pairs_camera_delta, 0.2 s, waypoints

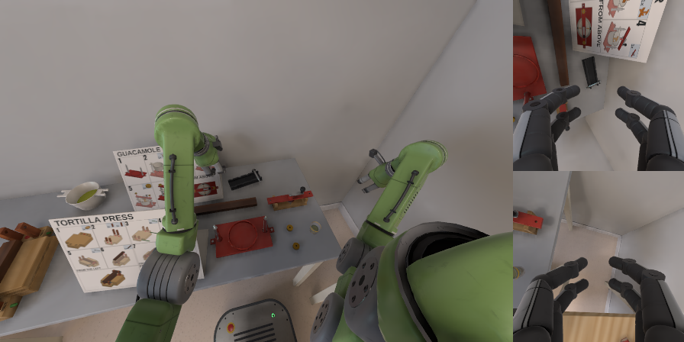R 438 44 667, 9 31 95, 88 -47 7, 29, tips 18 -23 146, 18 23 146, -18 23 146, -18 -24 147. L -137 -41 586, 8 16 98, -20 -96 18, 53, tips 19 34 147, 18 -34 147, -18 -35 146, -18 34 146. Base. Camera 743, 0 -68 -74

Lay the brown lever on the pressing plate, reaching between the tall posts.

R: position x=-1 y=+0 z=-1 rotation rx=+0.1 ry=+0.0 rz=+0.0 thumb thumb_x=+0 thumb_y=+0 thumb_z=+0 index index_x=+0 index_y=+0 index_z=+0 middle middle_x=+0 middle_y=+0 middle_z=+0 ring ring_x=+0 ring_y=+0 ring_z=+0 | L: position x=-1 y=+0 z=-1 rotation rx=+0.1 ry=+0.1 rz=+0.0 grip=+1 thumb thumb_x=+0 thumb_y=+0 thumb_z=+0 index index_x=+0 index_y=+0 index_z=+0 middle middle_x=+0 middle_y=+0 middle_z=+0 ring ring_x=+0 ring_y=+0 ring_z=+0 | base forward=+5 left=-19 turn_left=-0.1
